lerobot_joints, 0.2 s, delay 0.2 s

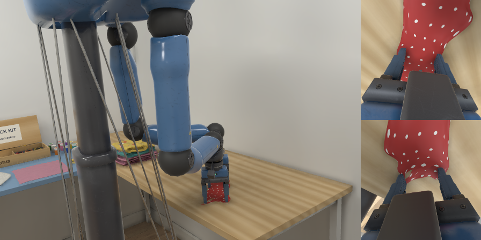R joints -40 -10 100 0 -89 -23, 298 -29 813, 0 0 -100, 89 -45 0, 69. L joints -23 -4 93 0 -89 -99, 381 85 813, 1 0 -100, -85 53 0, 62. Torso joints 777. Base. Camera -304 -1041 1368, 42 88 -20, 89 -44 -7
{"right_j1.pos": -40.4, "right_j2.pos": -10.4, "right_j3.pos": 99.6, "right_j4.pos": 0.1, "right_j5.pos": -89.0, "right_j6.pos": -22.7, "right_grip.pos": 73, "left_j1.pos": -23.5, "left_j2.pos": -4.0, "left_j3.pos": 93.3, "left_j4.pos": -0.1, "left_j5.pos": -89.1, "left_j6.pos": -98.7, "left_grip.pos": 66, "t1.pos": 777.1, "forward.pos": 0.0, "left.pos": 0.0, "turn_left.pos": 0.0}

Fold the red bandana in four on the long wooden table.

{"right_j1.pos": -40.4, "right_j2.pos": -10.6, "right_j3.pos": 98.7, "right_j4.pos": -0.4, "right_j5.pos": -88.5, "right_j6.pos": -22.7, "right_grip.pos": 77, "left_j1.pos": -22.9, "left_j2.pos": -4.2, "left_j3.pos": 92.2, "left_j4.pos": 0.1, "left_j5.pos": -88.3, "left_j6.pos": -99.2, "left_grip.pos": 73, "t1.pos": 775.8, "forward.pos": 0.0, "left.pos": -0.1, "turn_left.pos": 0.0}
